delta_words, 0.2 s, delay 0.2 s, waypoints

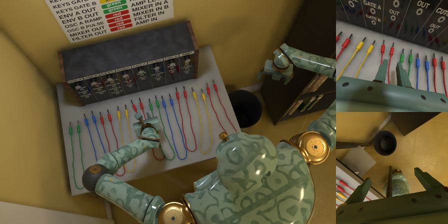R 403 1302 654, 1 100 0, 97 -1 -24, 110. L -186 1355 504, -22 64 73, 95 -2 30, 23. Base. Camera 2227, -5 93 36, 100 6 0

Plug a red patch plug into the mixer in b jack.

R right 0 tipaway 0 L left 20 down 30 away 50 ccw 1
